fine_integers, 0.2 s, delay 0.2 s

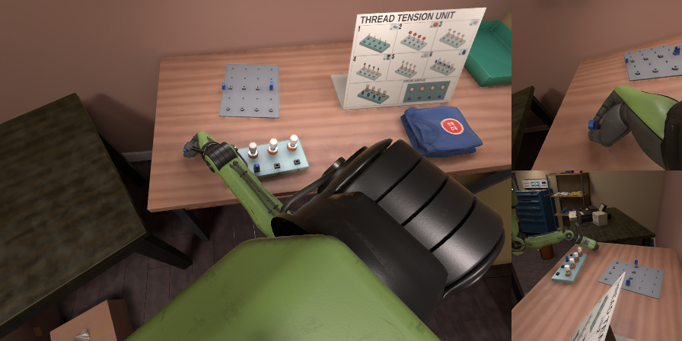R 569 -142 21, 48 54 -69, 67 -73 -10, 6, tips 15 32 124, 16 62 125, 7 44 67, -10 42 60. Base. Head -40 62. Camera 99 -42 680, 36 -30 -88, -64 -77 0
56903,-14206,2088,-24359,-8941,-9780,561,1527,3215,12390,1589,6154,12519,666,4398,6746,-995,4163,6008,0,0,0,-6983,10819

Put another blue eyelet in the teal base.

56913,-14215,1876,-24326,-8956,-9774,0,1571,3600,12293,1639,5752,12412,658,4394,6730,-993,4114,6034,-2,0,2,-6968,10819
